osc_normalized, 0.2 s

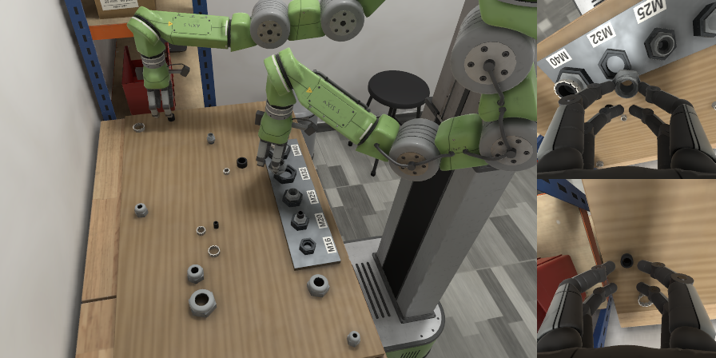R 644 -325 53, 0 1 -100, 11 99 0, 30, tips 18 -23 147, 18 23 147, -18 23 147, -18 -23 146. L 387 -17 93, 9 -3 -100, 43 90 1, 30, tips 18 21 146, 18 -24 147, -18 -11 142, -18 12 143. Base. Camera 547 740 832, -14 -68 -72, -98 19 1

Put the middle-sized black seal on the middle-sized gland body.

[0.003, -0.002, -0.007, 0.000, 0.000, 0.000, 0.52, 0.000, 0.000, 0.000, 0.000, 0.000, 0.000, 0.000, 0.000, 0.000, 0.000, 0.000, 0.000, -0.095, -0.053, -0.033, -0.002, -0.002, -0.025, 0.76, 0.000, 0.000, 0.000, 0.000, 0.000, 0.000, 0.000, 0.000, 0.000, 0.000, 0.000, 0.000, 0.000, 0.000, 0.000]
